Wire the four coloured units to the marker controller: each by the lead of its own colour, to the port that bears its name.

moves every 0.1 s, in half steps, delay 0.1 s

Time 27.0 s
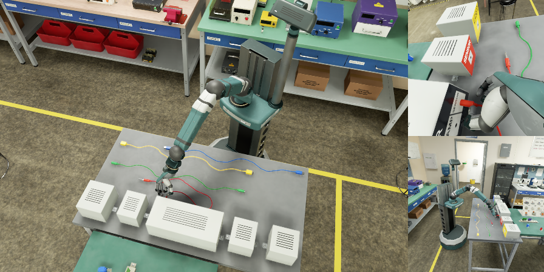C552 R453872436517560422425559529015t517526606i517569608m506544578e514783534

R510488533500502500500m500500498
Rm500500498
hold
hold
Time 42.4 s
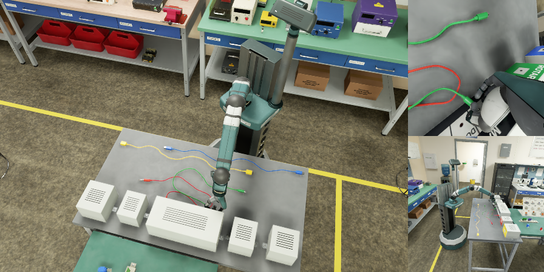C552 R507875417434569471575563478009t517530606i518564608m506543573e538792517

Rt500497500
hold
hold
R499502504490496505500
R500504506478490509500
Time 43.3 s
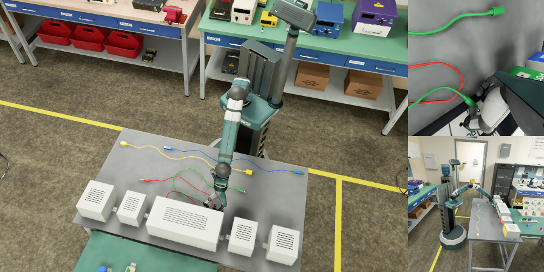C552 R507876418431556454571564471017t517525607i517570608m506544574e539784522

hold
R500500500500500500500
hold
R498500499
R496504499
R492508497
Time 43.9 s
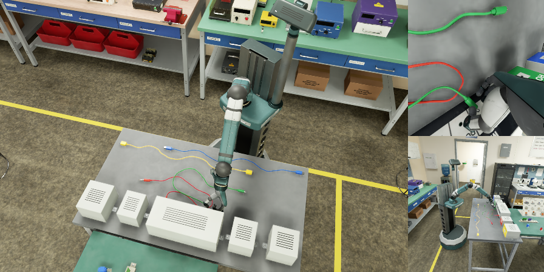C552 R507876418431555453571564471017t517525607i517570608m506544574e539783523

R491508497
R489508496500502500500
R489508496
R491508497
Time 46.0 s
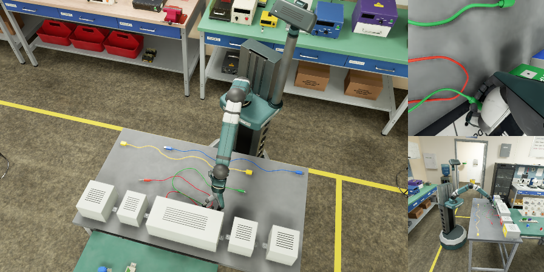C552 R504878417431555454571564470004t517532607i518557608m506544574e538785521

Rm500500497
Rt500503499m500500497
Rm500500497
Rm500500497
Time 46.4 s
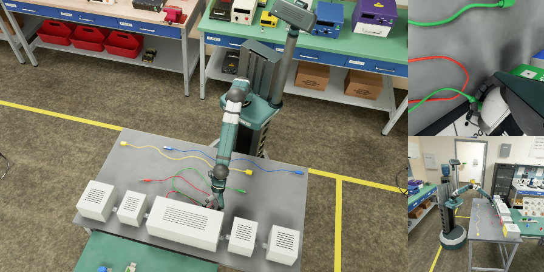C552 R504878417431555454571564470002t518534606i519557608m506544569e538785521

R500500500503500499500
R503496499512502496500m500500497
R506492500524504492500
R508488501524504492500
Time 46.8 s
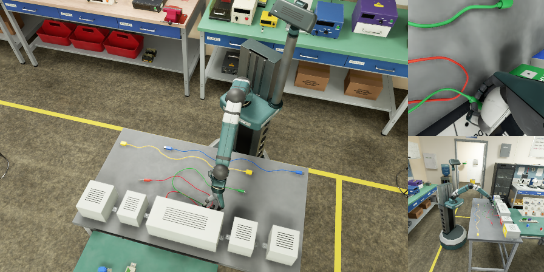C552 R504878417431558456571564472002t518533606i519557608m506544566e538787521

R508488501519502494500
R509488499
R508490496503500499500
R505492498
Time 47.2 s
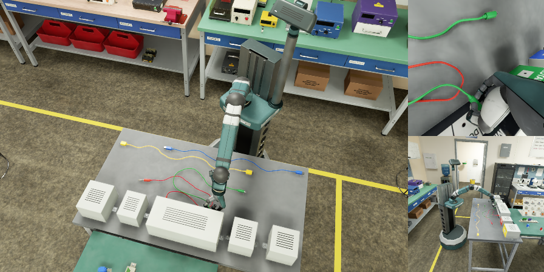C552 R506876417433566466574564480002t518533607i519557609m506544565e538790518

hold
hold
R501498503503502499500
R502498505505504498500t500507496i502491495m500500501
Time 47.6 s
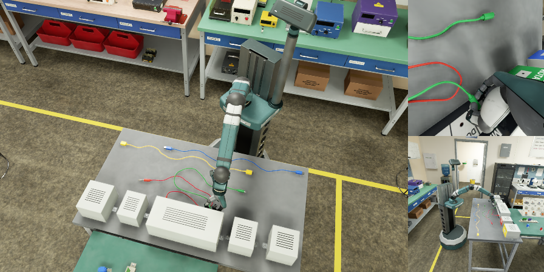C552 R507876417433567466574564480003t518533607i519557609m506544565e538790518

R503500503511508493500t501513493i503486491
R502498501516512491500t501517490i503483488m500501500
R501500498518516491500m500501498
R500500500516516491500t501518489i504482488
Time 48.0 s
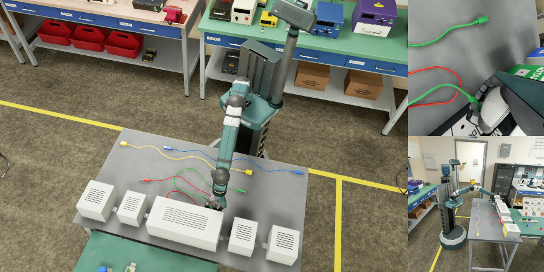C552 R507875418435571475576563481002t518533607i518557608m506544565e538794516

R500498500510510495500
Rm500500499
hold
R499500502
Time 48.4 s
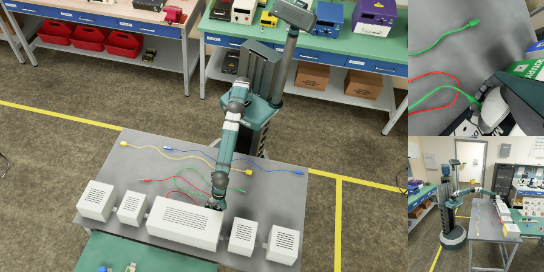C552 R507875418436576486577561480003t518533607i519557609m506545563e537801513

hold
hold
R496504501
R493510502
hold
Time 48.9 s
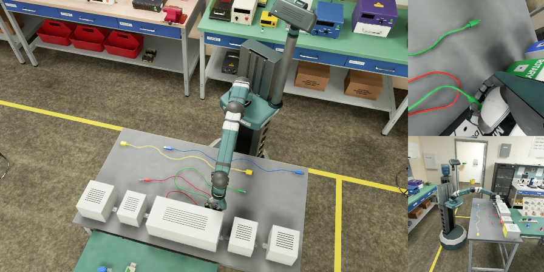C552 R507876418436576486576561480003t518533607i519557609m506545563e537801513

R497502501
hold
hold
R499498497
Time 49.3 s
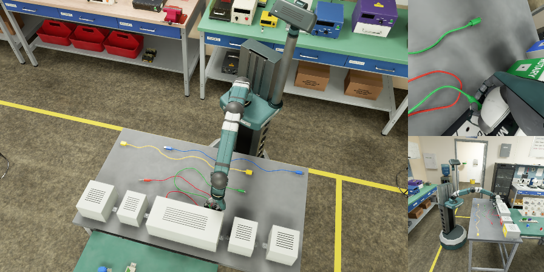C552 R506877419436575486576561480003t518533607i519557609m506545563e537801513

R499498496
R498500493
hold
R499500496
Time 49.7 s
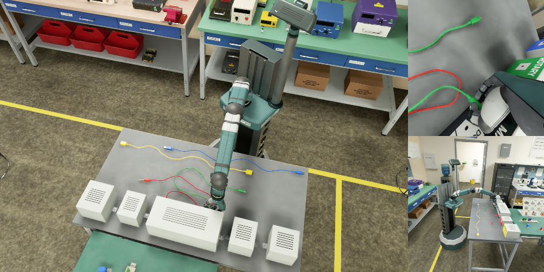C552 R506877418436575486576561480002t518533607i519557609m506545563e536803512

hold
hold
R500498500
hold
hold
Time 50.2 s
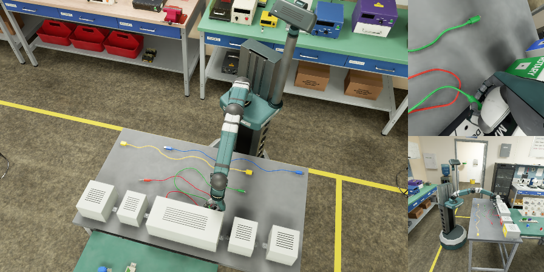C552 R506877417436575486576561480002t518534607i519556609m506545563e536803512

R501496498497498501500
R503494499495496502500
R503494497492494504500
R503494497492492504500
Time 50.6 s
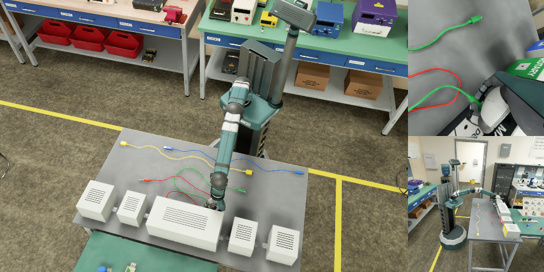C552 R506876417436575484576561480002t518534607i519557609m506545563e537801513

R505494498489488507500
R505494498485484507500
R505494498483482511500
R504494499483482511500
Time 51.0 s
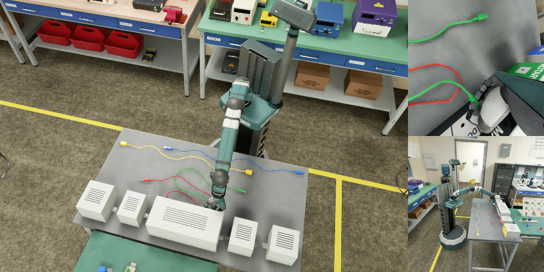C552 R506876416434570473575563481002t519533607i519557609m506545563e537795516

R503494499489488507500
R503494499495496502500
hold
hold
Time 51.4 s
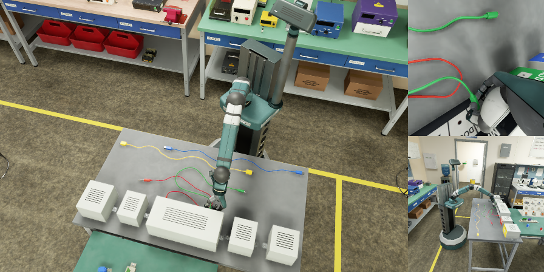C552 R506875416433564462573566482003t519533607i519557609m506545563e538790518

hold
hold
hold
hold
R501496496501490504500
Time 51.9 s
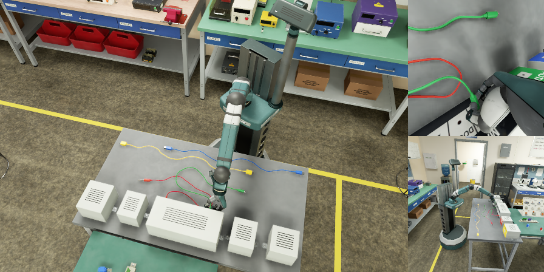C552 R507875416433564462573566482003t519533607i519557609m506545563e538790518

R501494492502482507500
R500494489503480510500
R498494489503480510500
R498496489502486507500
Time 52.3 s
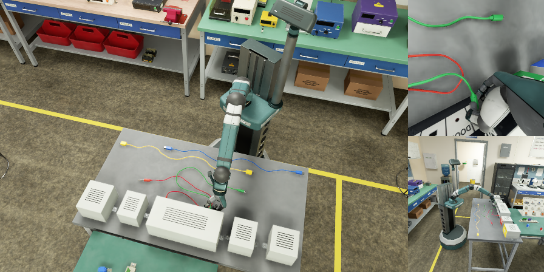C552 R506875415435562457572569491003t520533607i519557609m506545563e538790518

hold
hold
hold
R501496492
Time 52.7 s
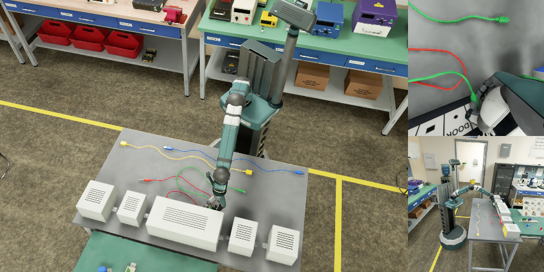C552 R506875414436561453571571496003t520533607i519557609m506545563e538791518

R500496487
R499496485
R499494485
R499494485
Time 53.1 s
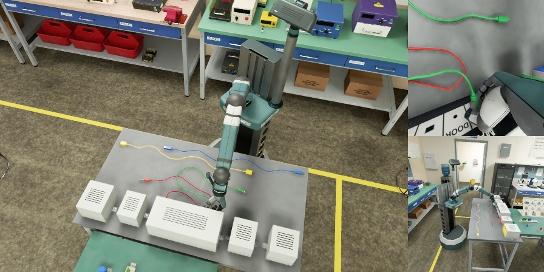C552 R506875414436561453571571496002t521533607i519557608m506545563e538792517

hold
hold
R499496485
R498494482
hold
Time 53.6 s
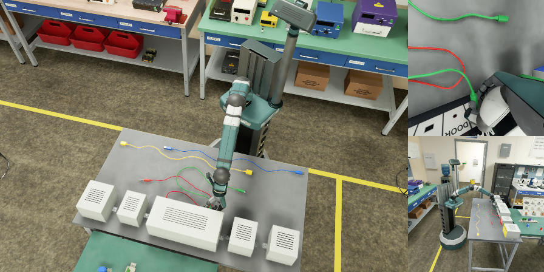C552 R506875413436561453571571496002t522534606i519557608m506545563e538792517

hold
hold
R497494484
R498494482
hold
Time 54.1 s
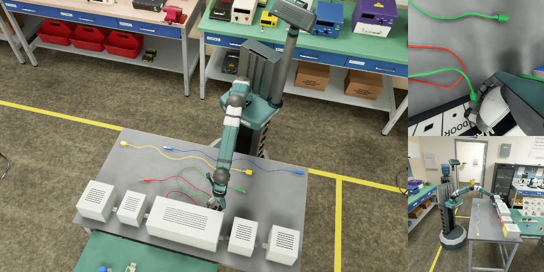C552 R506875413436561453571571496002t523534606i519557608m506545563e538793517

hold
hold
R497494484
R496494482
hold
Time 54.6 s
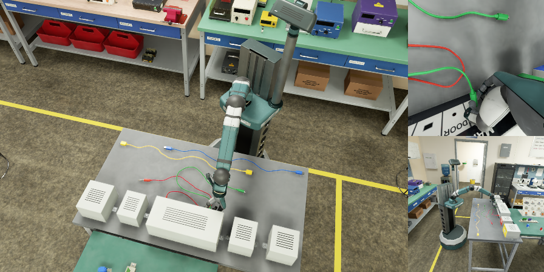C552 R506875412436561453571571496002t523534606i519557608m506545563e538793516

hold
hold
R498494495492508499500
R500494500486514497500
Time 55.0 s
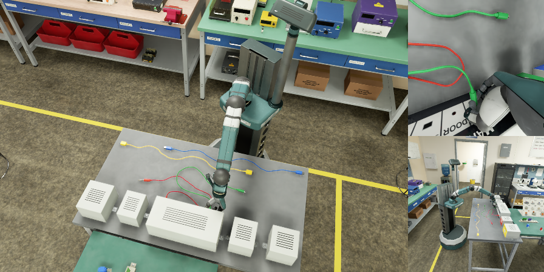C552 R506875412436561453571571495002t523533606i519557608m506545563e538794516

R499494502
R500494500496504499500
Rt499518489
hold
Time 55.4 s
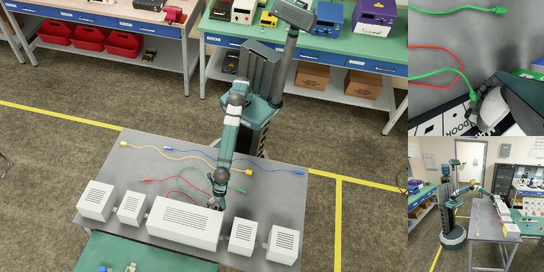C552 R506875412434559454571569487003t521533607i518557609m506545563e538791518

Rt499514492i503486491
Rt499505498i501495498
Rt500499500i500501500
Rt500496500i500503500
Rt500494500i499505500
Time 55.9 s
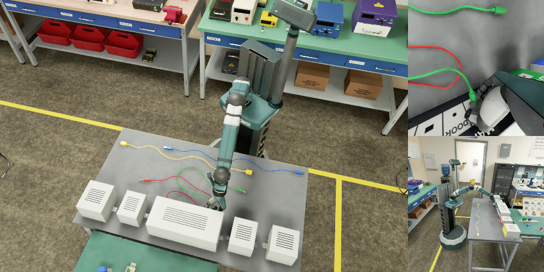C552 R506874412434559453571569487004t521533607i518558609m506545563e538791518

Rt498491501i498512499m500499505
Rt497495500i499509499m500499506
Ri500505499m500500506
Rt498501499i500500499m500500506
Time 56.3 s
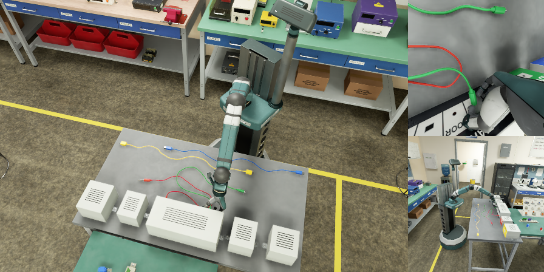C552 R506874412434559454571569487016t519525607i517569608m506544568e538791518

Rm500500505
R502498501
R508492503500498500500t499500500m500500502
R515484505
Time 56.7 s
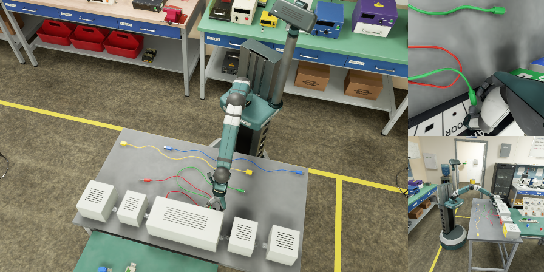C552 R506874412434559454571569487015t518526606i517568608m506544573e538790518

R518478509500498500500
R519476511500496500500
R519476513
R518474515500498500500
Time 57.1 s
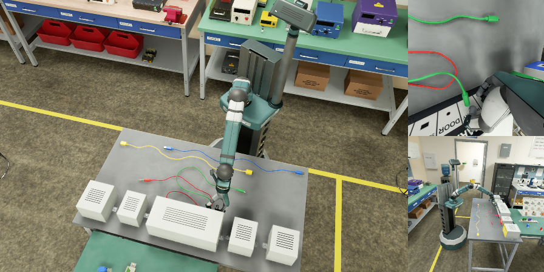C552 R510869414435559452571569489016t517526607i517568608m506544574e540786520

R519468519500498500500
R518464521500498500500
R512476515
hold
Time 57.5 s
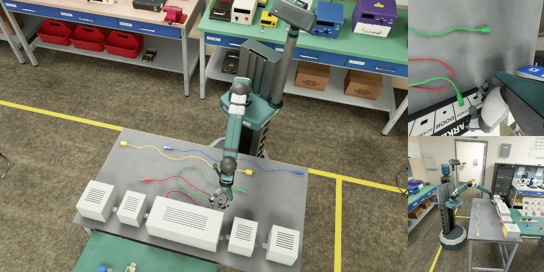C552 R514862418436559451572569489016t517526607i517568608m506544574e542780525

hold
hold
hold
R500500500t500498504i499503506
Rt501488513i498515515
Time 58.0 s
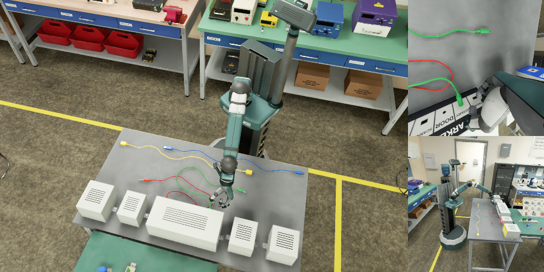C552 R514862418436559451572569490016t517526607i517568608m506544574e542779525

Rt500474517i498528516
Rt500469512i499531508
Rt499476504i501519501
Rt498488499i501508499
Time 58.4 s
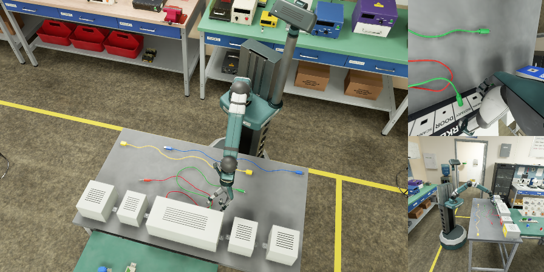C552 R514862418436559451572569490055t518501625i514598625m506544574e542779525

Rt498495499
hold
R499498502500502500500t499505501i500495501
R497490516498512495500t500516501i500487501
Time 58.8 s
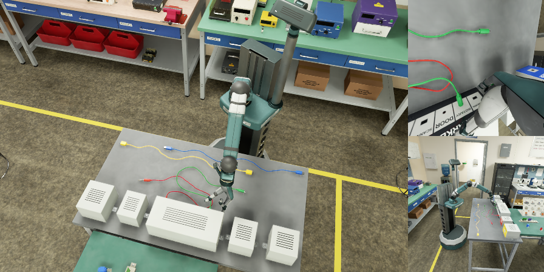C552 R514862418436559451572569489070t516489623i515604624m506544574e542779525

R491482531495526490500t500515501i500488501
R489476538492532487500t500511500i500492499
R489478538493532485500t500511499i500491499
R489478537493532485500t500512500i500490500
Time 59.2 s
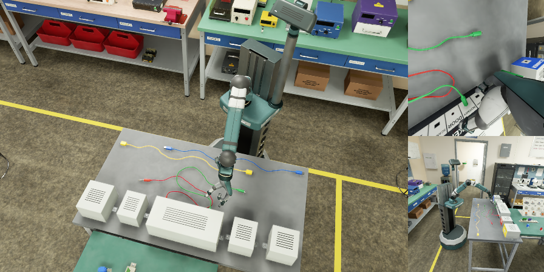C552 R512859425433563460574562473046t515505625i515589626m506544574e542774530

R489478537493532485500t500512500i500488500
R487478538493532485500t500511500i500488500
R487480538493532485500t500509500i500488500
R487482536493532485500t500507500i500495500
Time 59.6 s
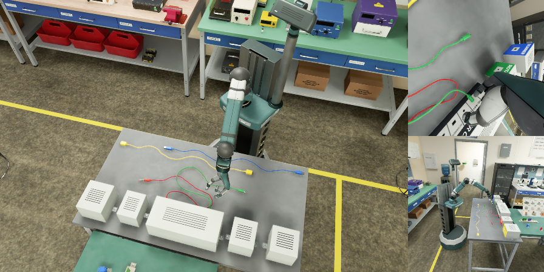C552 R510854434432568473571552452024t515520624i515574626m506544574e542768537

R487484536493530485500t500502500i500496500
R487486538493530485500t500499500
R487488536491530484500t501507498i501489498m500500499
R487490536491530484500t500502500i500499500m500499500
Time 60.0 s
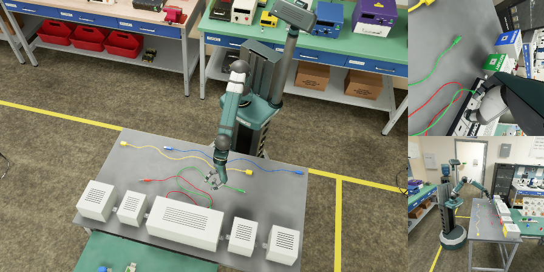C552 R507851442435575484563540433018t515524624i516568626m506544574e542763544

R486492535493530485500t500509498i500492498m500500499
R486496535493530485500t499498501i499504501m500500501
R486498535490530486500
R486496535490530486500
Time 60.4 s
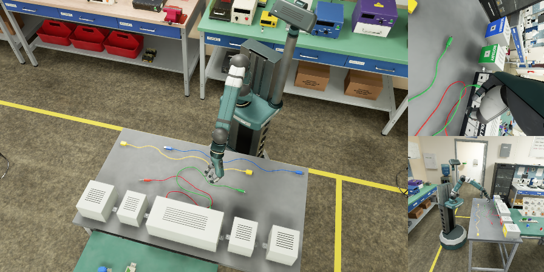C552 R505850450442581493550529418011t515528624i515565625m506543574e542759550

R487496536491530484500i500502500
R487498536491530484500
R485500537490528486500
R485498537490528486500
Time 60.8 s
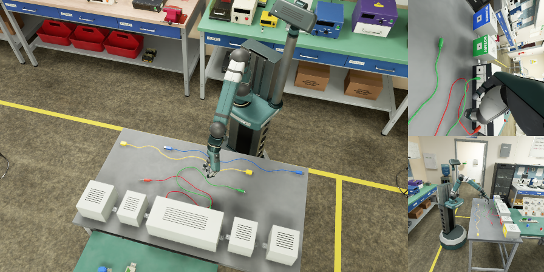C552 R503850458451587499532518407015t515526625i515568625m506544575e542756556

R485498537491530484500
R485498537491530484500
R485500537490530486500
R485500537488530485500
